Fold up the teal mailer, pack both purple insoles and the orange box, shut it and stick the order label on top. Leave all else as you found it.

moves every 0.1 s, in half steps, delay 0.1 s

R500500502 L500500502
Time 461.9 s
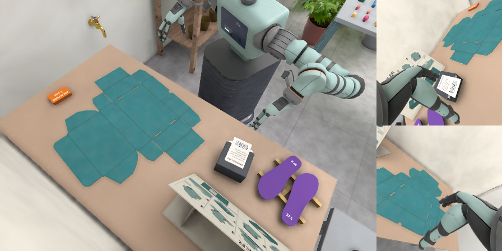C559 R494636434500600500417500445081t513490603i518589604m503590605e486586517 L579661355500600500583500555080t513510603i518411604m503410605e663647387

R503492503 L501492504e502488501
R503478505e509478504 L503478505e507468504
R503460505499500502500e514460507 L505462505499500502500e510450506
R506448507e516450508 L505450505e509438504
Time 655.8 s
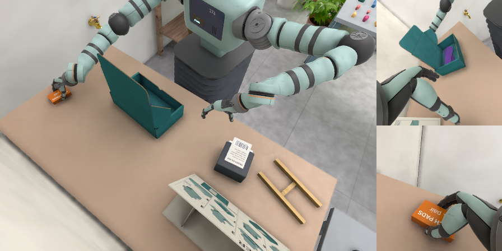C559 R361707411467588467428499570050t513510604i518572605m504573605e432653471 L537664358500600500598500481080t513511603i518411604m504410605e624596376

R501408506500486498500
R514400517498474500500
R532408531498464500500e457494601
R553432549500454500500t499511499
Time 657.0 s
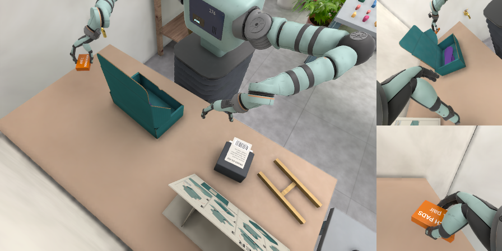C559 R393678437502588453400499493050t512510604i518572605m503572605e422644537 L537664358500600500598500481080t513511603i518411604m504410605e624596375

R600496539500448498500
R604496506500458498500
R603498473500470498500
R596500448500480498500
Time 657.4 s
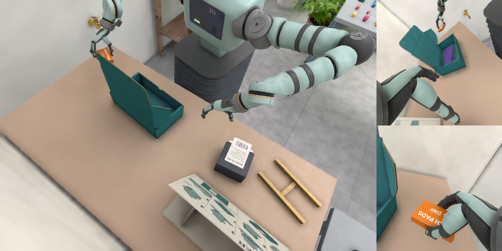C559 R417677446521588458411499454050t512510604i517572605m503572605e426634550 L537663358500600500598500481080t513511603i518411604m504410605e624596375

R593502432500488498500
R589500425500492498500
R586498423500492500500
R586500423500492500500
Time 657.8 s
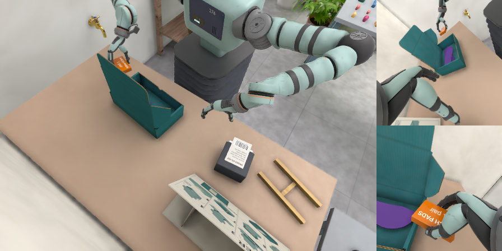C559 R437677432526588461417500445050t512510604i517572605m503572605e422649533 L537664358500600500598500481080t513511603i518411604m504410605e624596375

R584502422500492500500
R577506418500488500500
R567512414500482498500
R551522405500472498500
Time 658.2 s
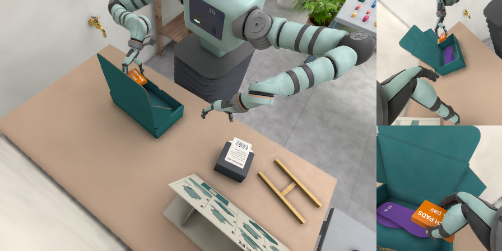C559 R453678417528589463420500440050t512510604i518572605m503572605e424660506 L537664358500600500598500481080t513511603i518411604m504410605e624596375

R533528406498466500500e518504430
R515520443498478500500e509498463
R503508485e502500491
R499500502
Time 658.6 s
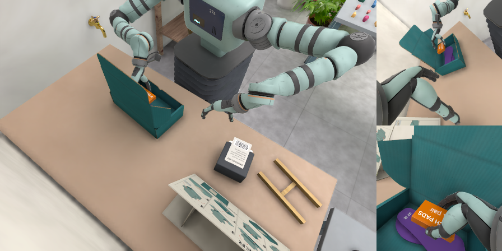C559 R464682397535589470434500425050t512510604i518572605m503572605e428662490 L537664358500600500598500481080t513511603i518411604m504410605e624596375

R497500503498500499500
R499500502t502511499m501495499
hold
R500506502
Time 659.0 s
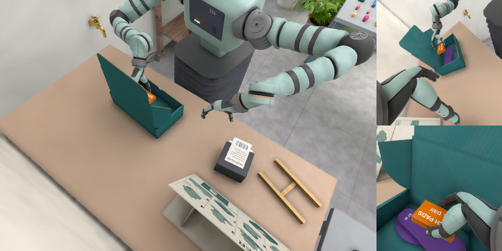C559 R464683396536588469435500424050t512510604i518572605m503572605e427662491 L537664358500600500598500481080t513511603i518411604m504410605e624596376

R500536502500504500500
R500570502500508500500
R500580502
R500572502
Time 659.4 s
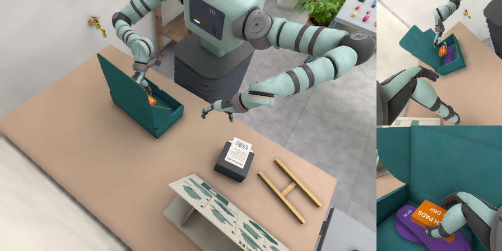C559 R464688396535588469433500426050t513509604i518572605m504572605e430666492 L537664358500600500598500481080t513511603i518411604m504410605e624596376

R500554502
R500534502
R500516502
Rt499511499i499493500
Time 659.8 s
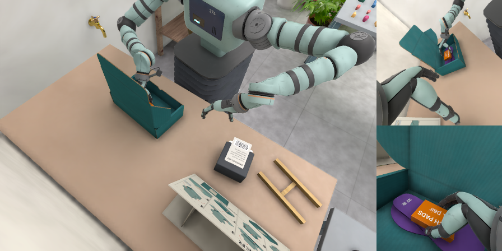C559 R464703396535588468432500427050t513509604i518572605m504572605e434672495 L537664358500600500598500481080t513511603i518411604m504410605e624596376

hold
hold
R500502502e498492499
Re500488500 L500502502
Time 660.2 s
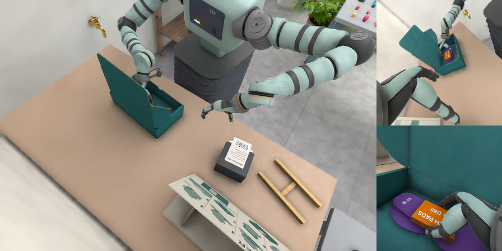C559 R464703396535588468432500427050t512509604i517572606m504572605e434672495 L537664358500600500598500481080t513511603i518411604m504410605e624596375

Re505486503 Le499494494
Re512480505 Le498490492
R500502502e514474507 Le498488490
Re516470506 Le497486488
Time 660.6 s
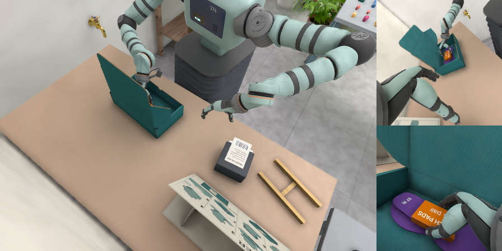C559 R463704396535588468432500427050t512509604i517572606m504572605e435669496 L537664358500600500598500481080t513511603i518411604m504410605e623595374

Re518470506 Le495484489
Re518468506 Le495484489
Re517468504 Le496484491
R500500502e515472504 Le496486493
